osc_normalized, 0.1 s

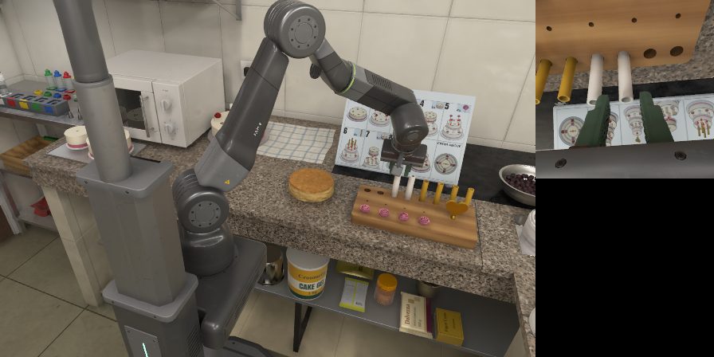R 460 -429 146, 50 0 -87, 0 100 0, 30. Base. Camera -577 -417 743, 78 30 -54, 35 -94 -1

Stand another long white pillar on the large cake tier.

[0.026, 0.002, -0.006, 0.000, 0.000, 0.000, 0.46, 0.000, 0.000, 0.000]
